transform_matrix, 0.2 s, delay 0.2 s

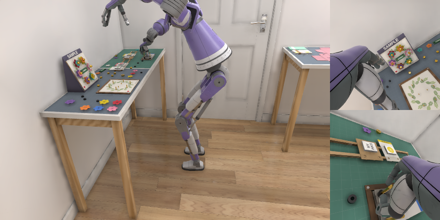R 438 -314 829, 3 -1 -100, 78 -62 3, 13, tips 18 27 107, 17 67 108, 6 43 74, -10 40 66. L 399 325 1180, 0 0 -100, -100 0 0, 96, tips 15 12 123, 21 -106 124, 4 -106 125, -13 -107 122. Base. Camera -70 1551 1346, 17 -86 -48, -99 -16 -5
right matrix: 0.623 0.781 0.032 0.438 0.782 -0.623 -0.013 -0.314 0.009 0.033 -0.999 0.829; gripper: 0.013; thumb: 0.018 0.027 0.107; index: 0.017 0.067 0.108; middle: 0.006 0.043 0.074; ring: -0.010 0.040 0.066
left matrix: -0.001 -1.000 -0.001 0.399 -1.000 0.001 0.000 0.325 0.000 0.001 -1.000 1.180; gripper: 0.096; thumb: 0.015 0.012 0.123; index: 0.021 -0.106 0.124; middle: 0.004 -0.106 0.125; ring: -0.013 -0.107 0.122
base: 0.000 0.000 0.000

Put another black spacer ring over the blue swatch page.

right matrix: 0.504 0.863 0.036 0.444 0.864 -0.504 -0.008 -0.274 0.011 0.035 -0.999 0.890; index: 0.018 0.067 0.108; middle: 0.007 0.043 0.075; ring: -0.010 0.040 0.065
left matrix: -0.001 -1.000 -0.001 0.398 -1.000 0.001 0.000 0.325 0.000 0.001 -1.000 1.180
